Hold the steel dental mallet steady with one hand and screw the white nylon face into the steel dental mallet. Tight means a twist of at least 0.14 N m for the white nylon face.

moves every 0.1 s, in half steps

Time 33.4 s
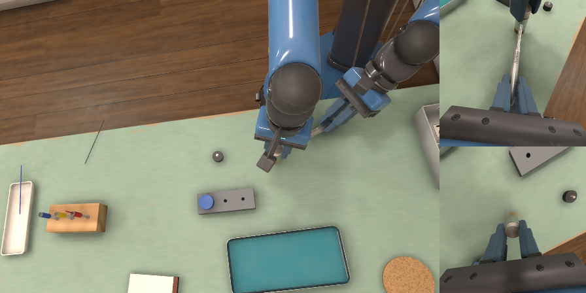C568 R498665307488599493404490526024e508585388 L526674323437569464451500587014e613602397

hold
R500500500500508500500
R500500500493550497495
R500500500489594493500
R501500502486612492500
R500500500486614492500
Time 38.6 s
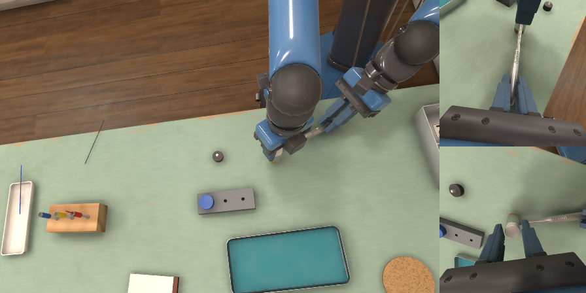C568 R498665307488599494577513562032e508584388 L526674323437569464451500587014e613602397

R500500500513384506500
R500500500513384506500
R498500501512384509500
R500498500512384509500
R501500502514384508500
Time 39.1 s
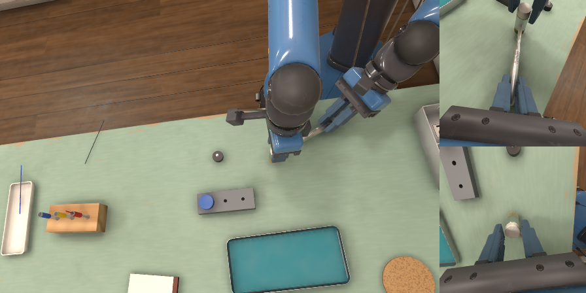C568 R498665307488599493477504597032e508585388 L526674323437569464451500587014e613602397

R500500500514384508500
R500500500514384508500
R500498500512386509500
R500498500511394507488
R500500500508434505500
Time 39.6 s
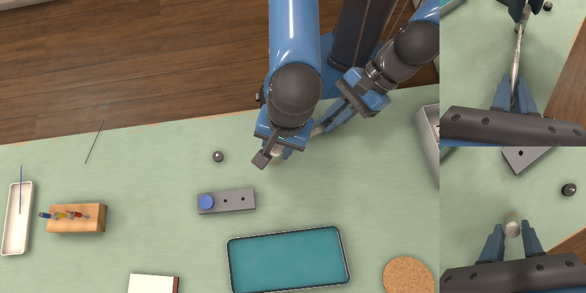C568 R498665307488599493405491530032e508585388 L526674323437569464451500587014e613602397

R500500500503476501500
hold
hold
hold
R500500500500510500495
R500500500495550496500
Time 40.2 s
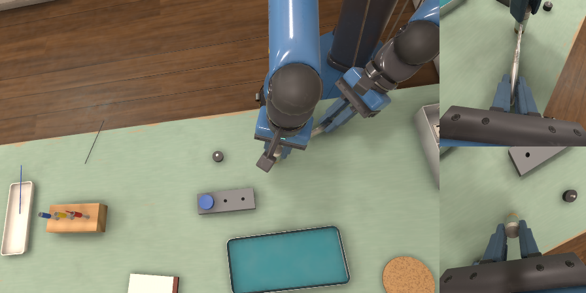C568 R498665307488599493405490529024e508584388 L526674323437569464451500587014e613602397

R500500500489592493500
R500500500486612492500
R500500500486616492500
R500500500486616492500
R500500500486616492500
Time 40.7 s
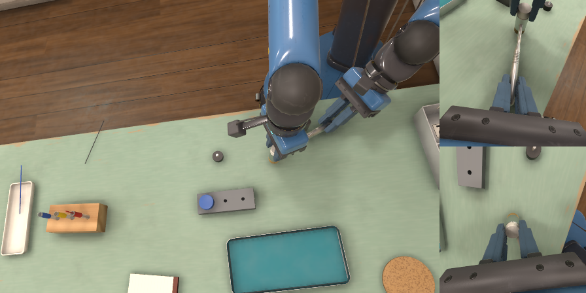C568 R498665307488599493473503596024e508585388 L526674323437569464451500587014e613602397

R500500500486616492500
R500500500486616492500
R500500500486616492500
R500500500486616492500
R500500500486616492500
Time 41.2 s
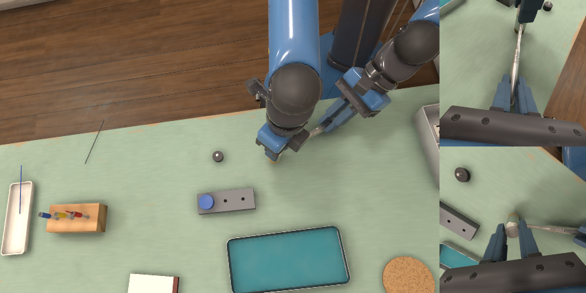C568 R498665307488599493574514565024e508585388 L526674323437569464451500587014e613602397

R500500500486614492500
R500500500486616492500
R500500500486616492500
R500500500486616492500
R500500500486616492500
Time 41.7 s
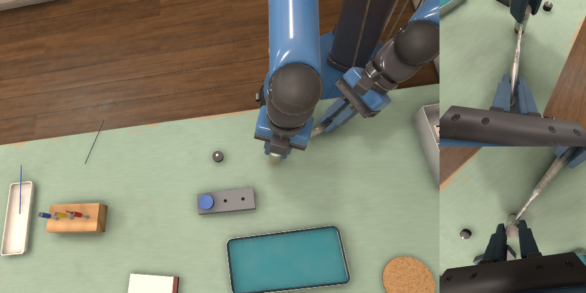C568 R498665307488599493592508461024e508585388 L526674323437569464451500587014e613602397

R500500500486616492500
R500500500486616492500
R500500500486616492500
R500500500486616492500
R500500500486616492500
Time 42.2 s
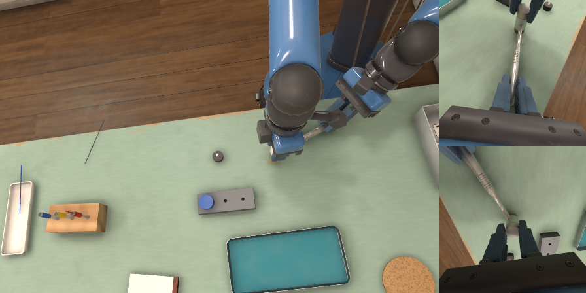C568 R498665307488599493506494400024e508584388 L526674323437569464451500587014e613602397

R500500500486616492500
R500500500486616492500
R500500500486614492510
R500500500486614492508
R500500500486608492500
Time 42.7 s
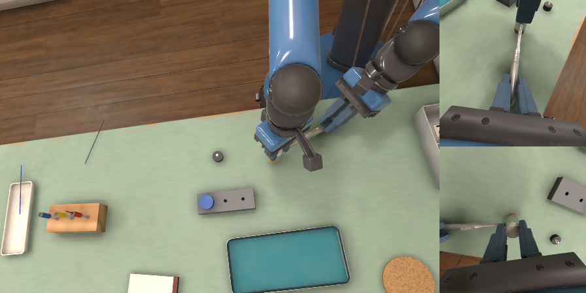C568 R498665307488599493414486451024e508584388 L526674323437569464451500587014e613602397

R500500500492568495500
hold
hold
R501500502500500500500
hold
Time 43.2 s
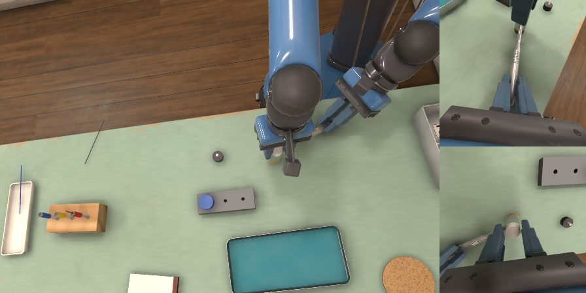C568 R498665307488599493403487480032e508584388 L526674323437569464451500587014e613602397

hold
hold
R500498500505452504500
R500498500511402507500
R500500500514386508500
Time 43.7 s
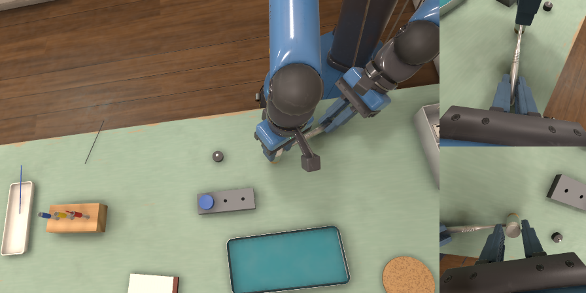C568 R498665307488599493424486437032e509585388 L526674323437569464451500587014e613602397

R500500500513386506500
R500500500513386506500
R498500501514386508500
R500498500514386508500
R500498500514386508500
